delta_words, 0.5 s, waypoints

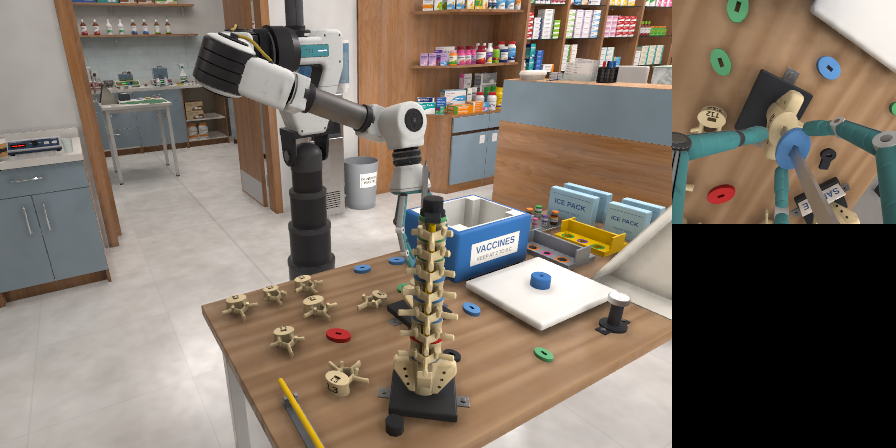R 166 432 892, 11 97 -23, 43 -25 -87, 45, tips 0 -25 198, 28 13 199, -27 13 199. Base. Camera 566, -1 36 93, 100 3 0

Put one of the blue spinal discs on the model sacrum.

R down 39 tipaway 0 close 14t500500500i493499499m507499498 B500500500
